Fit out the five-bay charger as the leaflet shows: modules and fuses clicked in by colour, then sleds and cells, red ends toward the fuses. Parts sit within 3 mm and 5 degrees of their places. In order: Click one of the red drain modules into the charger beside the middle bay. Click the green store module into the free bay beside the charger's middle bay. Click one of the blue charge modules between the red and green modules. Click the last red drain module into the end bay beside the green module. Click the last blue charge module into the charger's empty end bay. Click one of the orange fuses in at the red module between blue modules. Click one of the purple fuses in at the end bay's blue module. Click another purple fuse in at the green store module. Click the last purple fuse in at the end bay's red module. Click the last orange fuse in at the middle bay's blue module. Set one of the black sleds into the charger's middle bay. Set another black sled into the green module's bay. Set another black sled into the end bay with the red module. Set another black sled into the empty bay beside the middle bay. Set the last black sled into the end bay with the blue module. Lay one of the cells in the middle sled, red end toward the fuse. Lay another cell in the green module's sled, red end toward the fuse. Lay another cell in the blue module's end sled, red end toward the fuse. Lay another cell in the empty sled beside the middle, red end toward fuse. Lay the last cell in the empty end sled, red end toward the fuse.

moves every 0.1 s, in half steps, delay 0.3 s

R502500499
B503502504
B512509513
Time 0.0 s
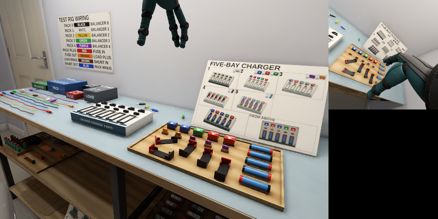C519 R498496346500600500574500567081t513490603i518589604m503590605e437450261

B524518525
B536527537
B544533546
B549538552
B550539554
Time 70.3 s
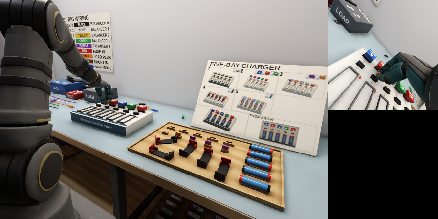C519 R435557447508599514544483588000t513531604i516544606m503544604e439490343

hold
R504498498
hold
hold
hold
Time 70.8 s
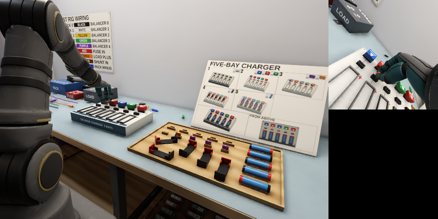C519 R435557447508599514544483588000t514532604i519544606m503545605e439490343

hold
R503502501500504504500
R504504500501508506500
R504508500
R504508498
R502508499501502502500
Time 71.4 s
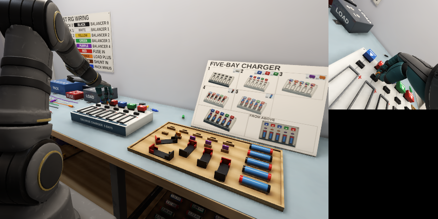C519 R436557447507599514545484588000t514532604i519544606m503545605e439490343

R502508499t501516494m501496498
R502508499
R502508499
hold
hold
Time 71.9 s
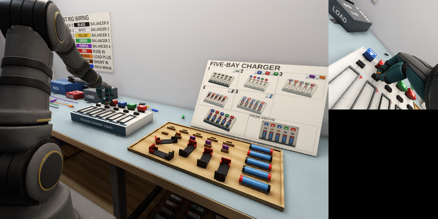C519 R436558447506599515547484587000t513532604i519544606m504545605e439490344

hold
R503500501
R503496501
R503494501
R503492501
R502494499502500504500
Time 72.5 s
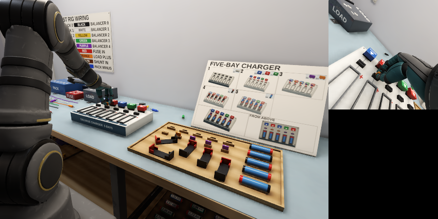C519 R436559447506599515547484587000t513532604i519544606m504545605e439490344

R502496499503500505500
R504500498503500505500
R502504499
R502506499
R502508499
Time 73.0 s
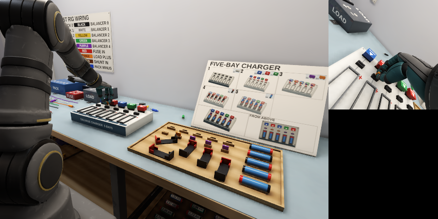C519 R436558447504599515548484587000t513532604i519543606m504545605e439490343

R502508499
R503510501
Rt503516494
hold
hold
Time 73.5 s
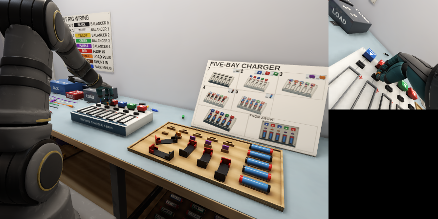C519 R436558447503599516548484586000t513532604i519544606m504545605e439490343

hold
R502512499t504526486i497481490m500493496
R502516499t506538475i496473483m500488493
R502522499t507540472i496471481m500487492
R504528498i497470481
